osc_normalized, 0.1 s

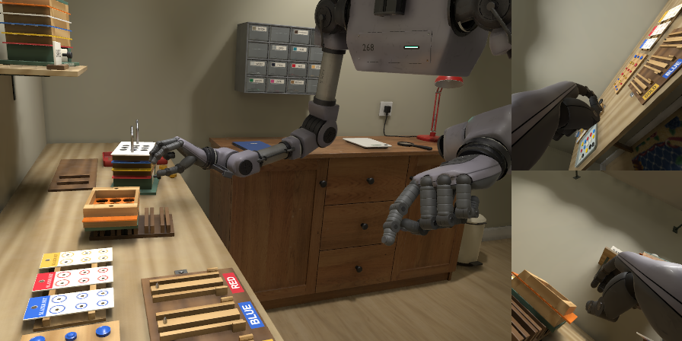R 523 -342 126, 90 -4 -43, 43 5 90, 24, tips 15 28 124, 22 67 125, 5 67 125, -11 40 66, -27 38 59. L 472 388 185, 43 30 -85, -90 25 -36, 0, tips 32 -78 94, 26 -110 121, 5 -40 64, -11 -38 59, -27 -36 54. Base. Camera 927 622 396, -58 -77 -26, -81 59 5

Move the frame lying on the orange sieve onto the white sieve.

[0.085, 0.034, -0.004, 0.018, 0.111, 0.011, 0.49, 0.000, 0.000, 0.000, 0.000, 0.000, 0.000, 0.000, 0.000, 0.000, 0.000, 0.000, 0.000, 0.000, 0.000, 0.000, 0.000, 0.000, 0.000, 0.000, 0.000, 0.000, 1.00, 0.000, 0.000, 0.000, 0.000, 0.000, 0.000, 0.000, 0.000, 0.000, 0.000, 0.000, 0.000, 0.000, 0.000, 0.000, 0.000, 0.000, 0.000]
